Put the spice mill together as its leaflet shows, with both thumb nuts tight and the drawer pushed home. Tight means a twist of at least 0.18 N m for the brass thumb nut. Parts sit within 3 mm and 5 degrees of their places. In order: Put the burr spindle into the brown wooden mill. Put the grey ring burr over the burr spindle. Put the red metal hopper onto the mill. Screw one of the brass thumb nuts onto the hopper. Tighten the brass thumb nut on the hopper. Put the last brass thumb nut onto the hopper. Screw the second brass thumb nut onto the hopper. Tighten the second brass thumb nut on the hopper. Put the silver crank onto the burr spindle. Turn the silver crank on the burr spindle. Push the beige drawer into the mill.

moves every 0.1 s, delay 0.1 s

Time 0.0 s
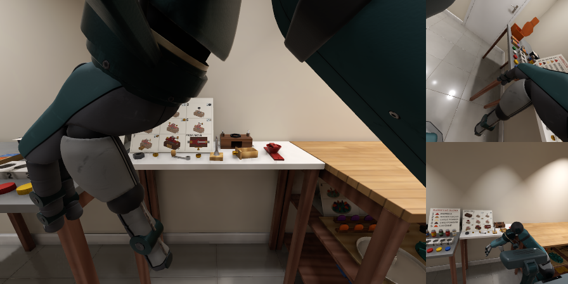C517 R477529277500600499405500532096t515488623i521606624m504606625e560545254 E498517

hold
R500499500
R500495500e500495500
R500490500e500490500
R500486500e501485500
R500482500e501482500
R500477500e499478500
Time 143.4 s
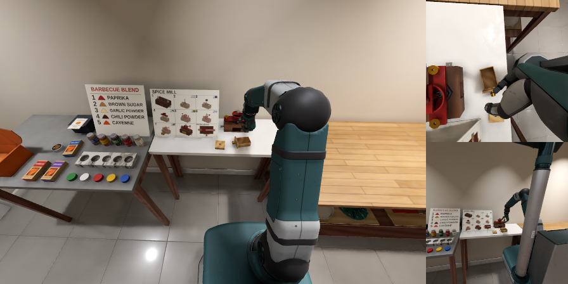C549 R539650407463573558549568446015t515525624i516568626m506543574e543550314 E500549

R491537486493520502500
R493531488494518501500
R494526490495516501500
R494521492496512500500
R495517494497509500500
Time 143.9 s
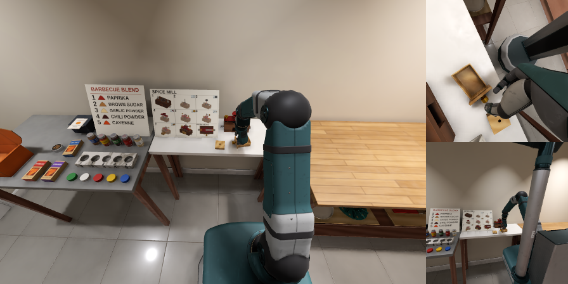C549 R536667401481578559525562426015t515525624i516568626m506543574e540555320 E500549

R498510496498505500500
R500503499499502500500
hold
hold
R499508505
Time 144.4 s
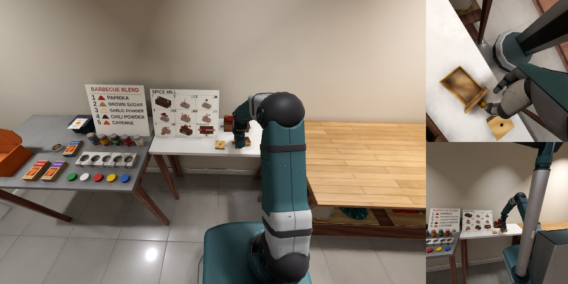C549 R535671400484580558521560423015t515525624i516568626m506543574e540556321 E500549

R497515511
R496519513
R496517512500499500500
R498513509
R498509507
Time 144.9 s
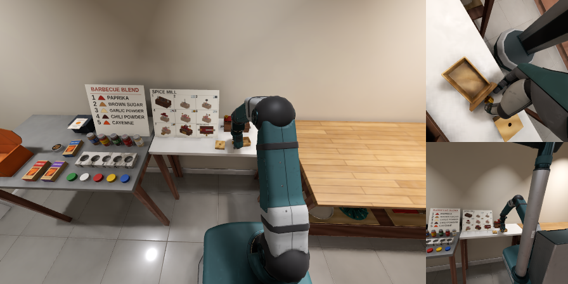C549 R534679405484580558521560423015t515525624i516568626m506543574e539563328 E500549

R499505504
hold
hold
hold
R500502501t500504501i500494500
R500503502
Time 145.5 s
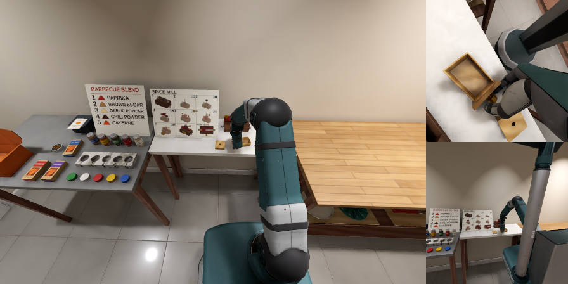C549 R534680406484580558521560423015t515526624i516568626m506543574e539565329 E500549

Rt500505500i500494500
R500501501t499506500i500494500
Rt499506500i500494500
Rt500504498i501495498
Rt501510497i502489496m500500497
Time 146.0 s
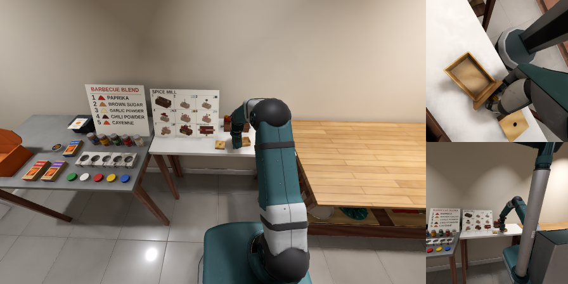C549 R534681407484580558521560423007t515530625i515562627m506543574e539565329 E500549

Rt502516495i503484494
Rt502516495m500500497
Rt502517494i503484494m500500497
R500498500m500500497
R501492499499497500500t501516495i502483494m500500497
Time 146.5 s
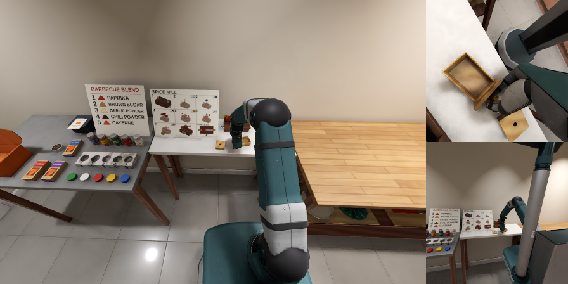C549 R534681407484580558521560423006t515532624i517561626m506544570e539565329 E500549

R502486499499493500500m500500497
R504487499499487500500
R505491498499483500500t502516495m500500497
R506496498498481500500
R506498498498481500500m500500497
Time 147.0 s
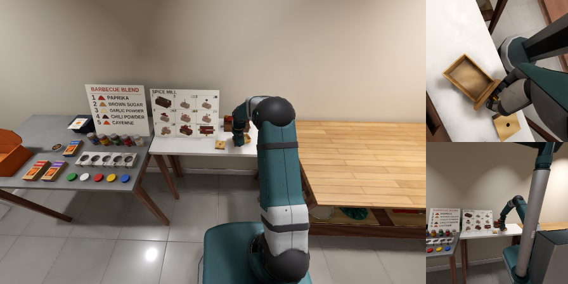C549 R535676406473581552536559428006t515532624i516561626m506544566e540563327 E500549

R505499499498480500500
R504499500498480501500
R503499500498480501500m500501499
R503499501498481501500
R502499501498481501500
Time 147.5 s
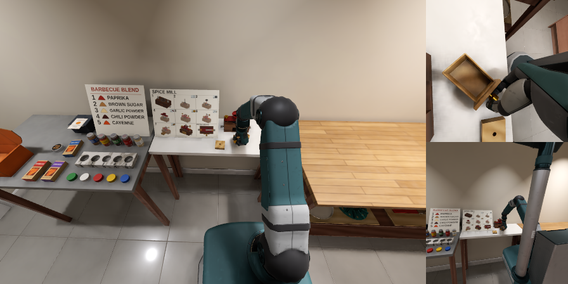C549 R536676405456582537559557443006t515532624i515561626m507544563e543564328 E500549

R501498502499480501500
R501498501499480501500
R501498501499482501500
R501498502499484501500
R500499502498485501500
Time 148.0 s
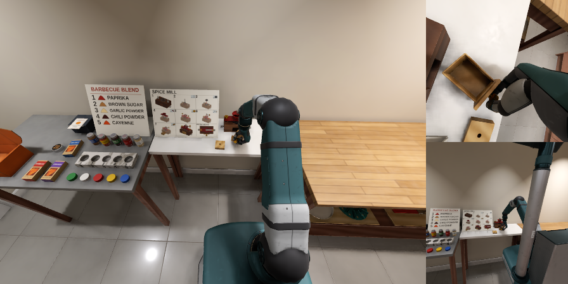C549 R536675405446582519572557462006t515532624i515561626m507545563e544565329 E500549

R500499502499487501500
R500499502499489501500
R500498501499491501500
R500499501500493501500
hold
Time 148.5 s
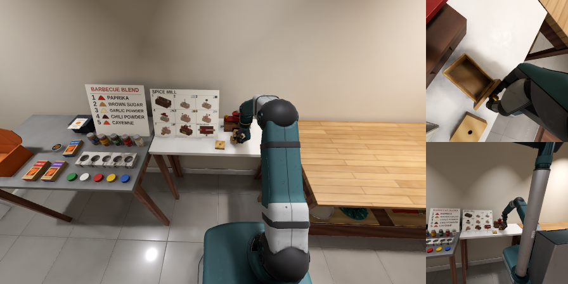C549 R536674405441581504578558478006t515532624i515561626m507545563e544567331 E500549

R500500500500499500500
hold
hold
R499501504499501500500
R499503508
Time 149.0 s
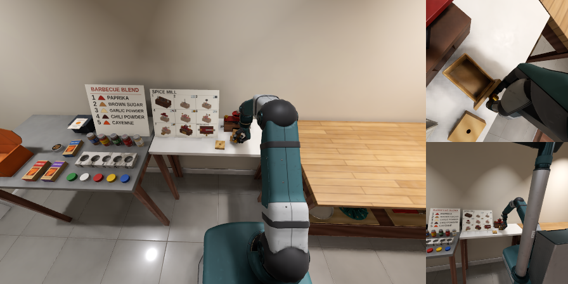C549 R536674405441581503579558479006t515532624i515561626m507545563e544568331 E500549

R499504509502501500500
R500503506505501500500
R500500504505500500500
R499499504504500500500
R499502504505499500500
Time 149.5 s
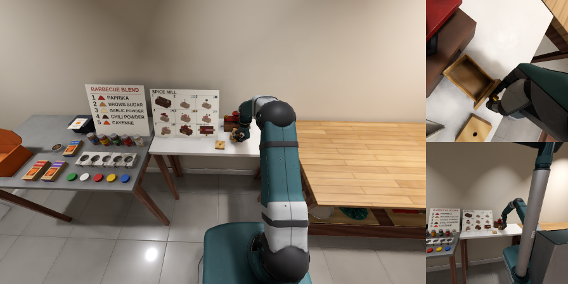C549 R536675409441580507578559481006t515532624i515561626m507545563e544569332 E500549

R499505503507497500500
R504507502508492500500
R509507503507489500500
R512505504505489499500
R512503503502490499500
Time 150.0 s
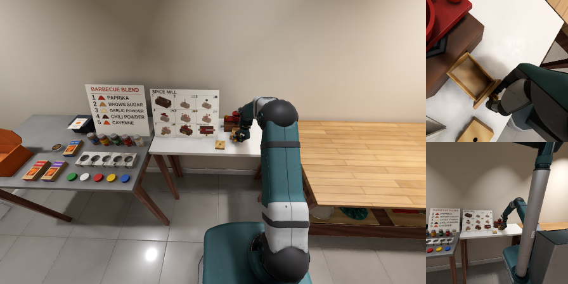C549 R537678411440580509580560495006t516532624i515561626m507545563e545568331 E500549

hold
R503500500500498500500
hold
hold
R501500509500499500500
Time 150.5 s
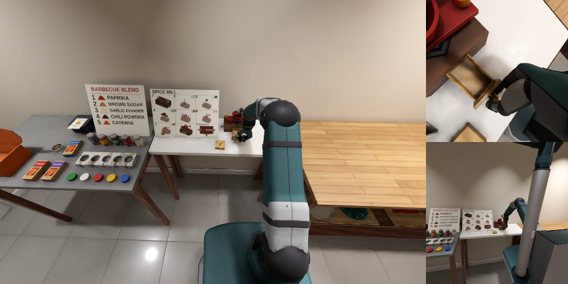C549 R540679411440580505580560503006t516532624i515561626m507545563e547568332 E500549

R502500518
R502500525500499500500
R502500527501499500500
R502500526501498500500
R502500524
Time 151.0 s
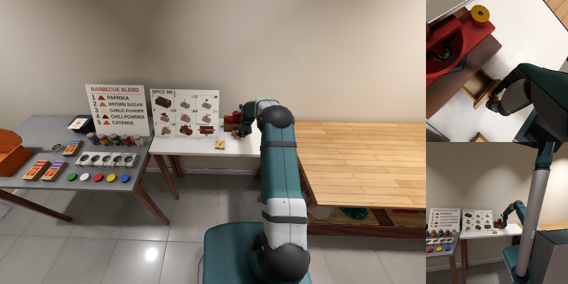C549 R541679423440580504580560505006t516532624i515561626m507545563e547578337 E500549

R501500520501499500500
R501500515501499500500
R500500510
R500500506
R500500505
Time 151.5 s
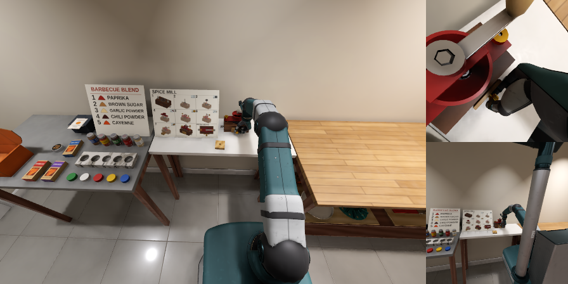C549 R541679429440580503580560507006t516532624i515561626m507545563e547585341 E500549

R500500504
hold
hold
R500500500
hold
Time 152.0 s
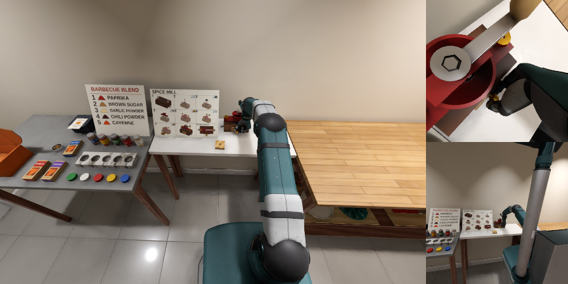C549 R541679431440580503580560507006t515532624i515561626m507545563e547586341 E500549

hold
hold
R500500500
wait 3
Rt501515496
Rt500507499i501492498
Rt500499500i500501500
Rt500498500i500502500
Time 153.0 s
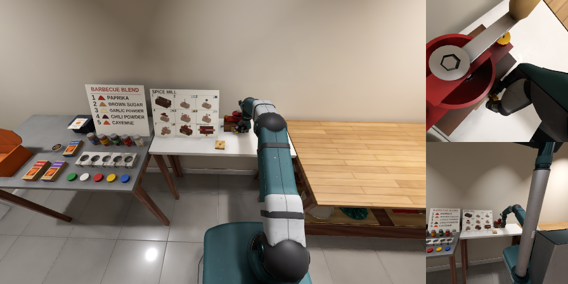C549 R541679430440580503580560507009t515530625i515562626m507545563e547586341 E500549

Rt500496500i500504500
Rt500494500i500507500m500499503
Rm500498504
Rt500498500m500499507
Rm500500506
Rm500500503
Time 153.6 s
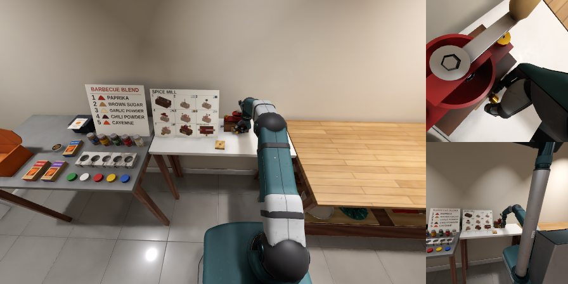C549 R541679430440580503580560507017t515524625i515569626m507543569e547586341 E500549

Ri500499500m500500502
Rm500500502
hold
Rm500500502
Rm500500502
hold
R500496495
R500490486500499500500
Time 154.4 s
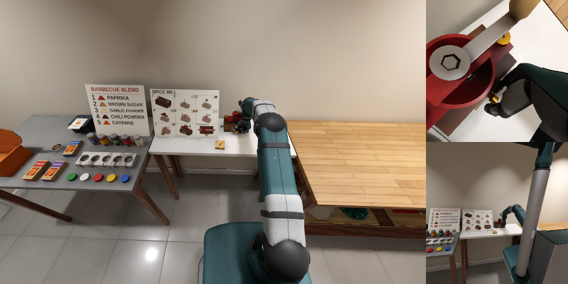C549 R541679430440580503580560507016t515525625i515569626m507543574e547585341 E500549

R502481480504494499500
R505475478509486498500
R507472483513480496500
R508474489515478494500
R508476494516477493500
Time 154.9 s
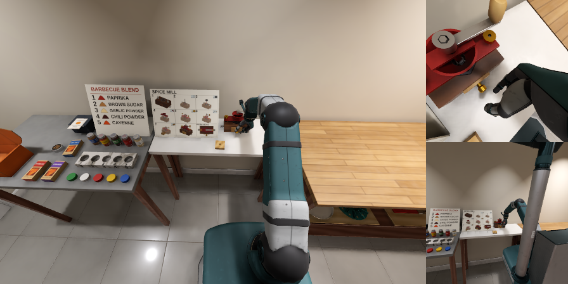C549 R543670422442581503579556527016t515525625i515569626m507543574e548569332 E500549

R508477495516477491500
R507477496515477490500
R507477496515478488500
R507477496515479487500
R507477495515480486500
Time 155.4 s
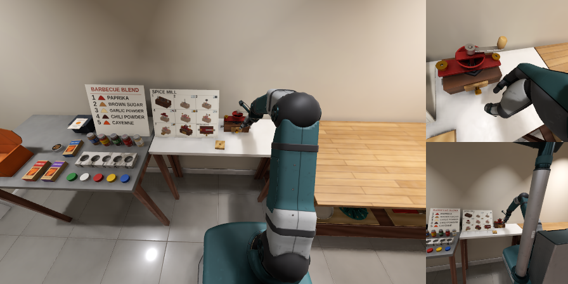C549 R548657419456590506564526572016t515525625i515569626m507543574e549554318 E500549

R506477495515480485500
R506478495514481483500
R506479495514482483500
R506480495513484483500
R505482496512486484500
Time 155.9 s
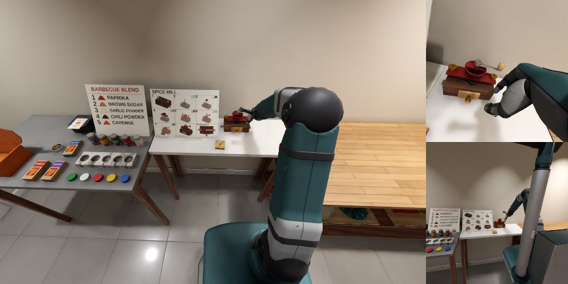C549 R552647418477596517540493591016t515525625i515569626m507543574e549547310 E500549

R504484496510488485500
R503486496509490486500
R503488497508492488500
R502491498506494490500
R502493498505495492500
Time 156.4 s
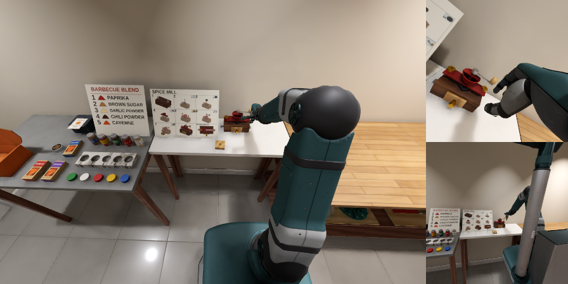C549 R555638416499594533514467593016t515525625i515569626m507543574e549542303 E500549

R501495499503497495500
hold
hold
R500500500500500500500
hold
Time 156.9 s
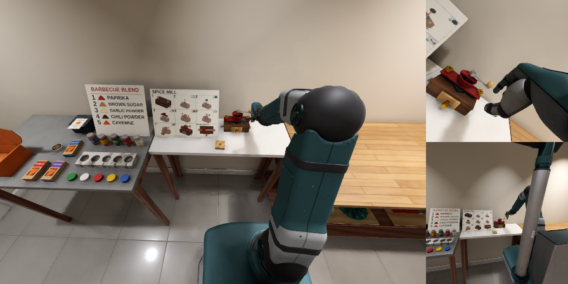C549 R555636416503593537509463593016t515525625i515569626m507543574e549542302 E500549

hold
hold
hold
hold
hold
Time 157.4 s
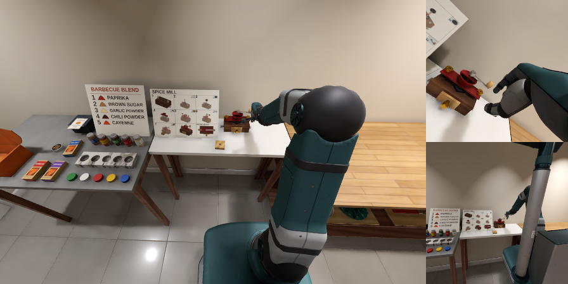C549 R555636416503593537509463593016t515525625i515569626m507543574e549542302 E500549

done
